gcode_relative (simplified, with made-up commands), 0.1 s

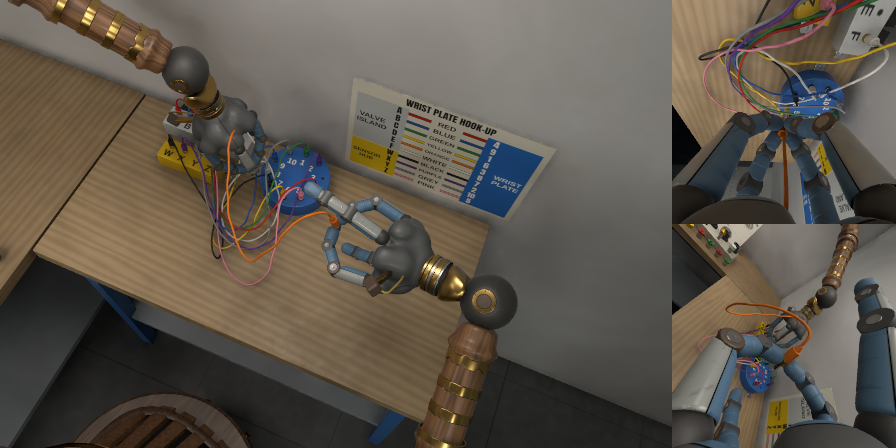R 590 -148 382, -3 97 -22, 98 7 19, 7, tips 0 -13 161, 121 0 175, 0 14 161, -115 0 177. L 685 136 183, 14 -28 -95, 41 89 -21, 8, tips 0 13 178, 15 0 178, 1 -14 178, -12 0 178. Base. Camera 214 -379 1243, 39 23 -89, 59 -81 5

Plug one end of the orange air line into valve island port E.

T1 G91 G1 X0.8 Y7.6 Z-19.7 A0.4 B1.1 C-1.1 S0.0
T2 G91 G1 X12.4 Y20.6 Z0.5 A0.5 B0.0 C0.9 S0.0
